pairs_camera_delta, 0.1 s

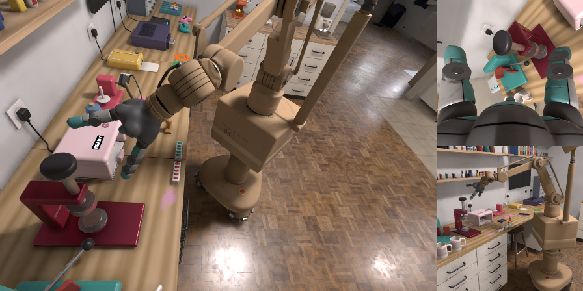R -235 -11 475, -83 51 22, 47 44 77, 133, tips 0 -81 119, 67 39 121, -70 40 120. Camera 776, 17 -66 -73

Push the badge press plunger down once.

position x=+32 y=-2 z=+13 rotation rx=+0.2 ry=+0.2 rz=-0.1 thumb thumb_x=+0 thumb_y=-1 thumb_z=+0 index index_x=+4 index_y=+2 index_z=-3 middle middle_x=+0 middle_y=+1 middle_z=-1
